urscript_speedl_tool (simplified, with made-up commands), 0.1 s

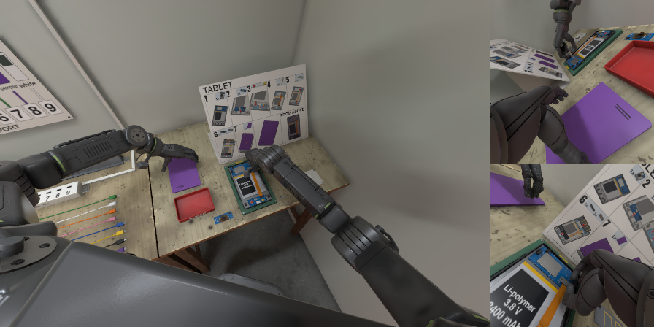R 25 616 422, -2 100 4, -40 -4 92, 2, tips 14 28 91, 15 50 92, 5 37 62, -8 33 56, -18 33 50. L -246 603 416, 1 100 -2, -93 0 -36, 81, tips 12 24 96, 18 -102 96, 3 -103 97, -10 -103 94, -24 -99 77. Base. Head 13 54. Camera 641, 0 81 58, 100 0 0

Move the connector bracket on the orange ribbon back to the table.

right: speedl(in_tool([0.000, 0.000, 0.000, 0.00, 0.00, 0.00]), a=5)
right: rq_move(247)
right: set_thumb([0.000, 0.000, 0.000])
right: set_index([0.000, 0.000, 0.000])
right: set_middle([0.000, 0.000, 0.000])
right: set_ring([0.000, 0.000, 0.000])
right: set_little([0.000, 0.000, 0.000])
left: speedl(in_tool([0.000, 0.000, 0.000, 0.00, 0.00, 0.00]), a=5)
left: rq_move(0)
left: set_thumb([0.000, 0.000, 0.000])
left: set_index([0.000, 0.000, 0.000])
left: set_middle([0.000, 0.000, 0.000])
left: set_ring([0.000, 0.000, 0.000])
left: set_little([0.000, 0.000, 0.000])
set_base([0.000, 0.000, 0.00])
set_head([0.00, 0.00])
